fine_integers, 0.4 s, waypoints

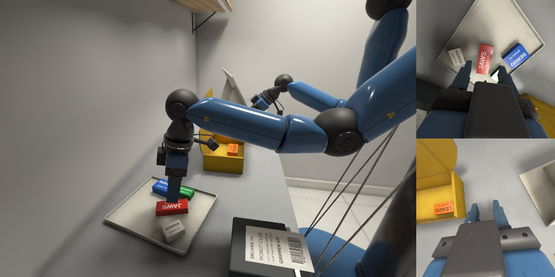R 491 -278 98, 67 0 -74, 0 -100 0, 34. L 667 231 76, 17 5 -98, 31 -95 0, 61. Base. Camera 502 624 423, 16 -89 -44, -98 -18 0
49125,-27809,9833,29316,4,11247,3434,66714,23142,7640,-30640,-4902,-2682,6120,0,0,0

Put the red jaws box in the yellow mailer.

49136,-27800,9826,29316,4,11244,3434,67353,23354,2393,-30643,-4907,-2680,6120,3,3,1
